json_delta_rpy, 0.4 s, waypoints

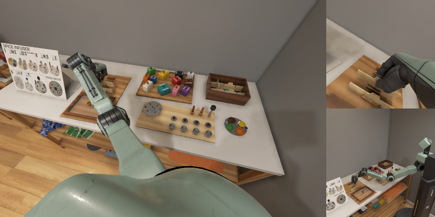R 410 776 89, 0 19 -98, 91 41 8, 0, tips 20 47 148, 31 64 150, 8 63 150, -13 43 77. Base. Head 35 52. Camera 93 44 624, 51 35 -78, 57 -82 0

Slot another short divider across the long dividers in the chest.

{"arm": {"position": {"x": 22.2, "y": -29.0, "z": 87.3}, "rotation": {"roll": -0.2, "pitch": 0.4, "yaw": -3.0}, "thumb": {"thumb_x": 2.9, "thumb_y": 25.7, "thumb_z": -11.1}, "index": {"index_x": -3.1, "index_y": -12.8, "index_z": -5.4}, "middle": {"middle_x": -0.7, "middle_y": -12.7, "middle_z": -6.5}, "ring": {"ring_x": 0.0, "ring_y": 0.2, "ring_z": -0.1}}, "base": {"forward": 0.1, "left": 0.0, "turn_left": 0.0}, "head": {"pan": -0.2, "tilt": 0.0}}
